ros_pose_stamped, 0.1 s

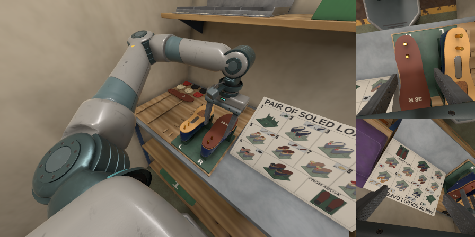R 414 -220 387, 48 26 -84, -47 88 0, 128. L 467 168 171, 0 0 -100, 0 100 0, 84. Base. Camera 115 55 540, 53 49 -69, 68 -73 0
right_pose: {position: {x: 0.4140, y: -0.2201, z: 0.3871}, orientation: {x: -0.232, y: 0.930, z: 0.070, w: 0.275}}
right_gripper: {position: 0.1280}
left_pose: {position: {x: 0.4673, y: 0.1677, z: 0.1708}, orientation: {x: 0.002, y: -1.000, z: -0.001, w: 0.002}}
left_gripper: {position: 0.0839}
base: {forward: 0.0000, left: 0.0000, turn_left: 0.000}

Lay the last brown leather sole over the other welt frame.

right_pose: {position: {x: 0.4139, y: -0.2198, z: 0.3872}, orientation: {x: -0.232, y: 0.931, z: 0.069, w: 0.275}}
left_pose: {position: {x: 0.4927, y: 0.2099, z: 0.1941}, orientation: {x: -0.067, y: -0.998, z: -0.001, w: 0.003}}
base: {forward: 0.0000, left: 0.0002, turn_left: 0.000}
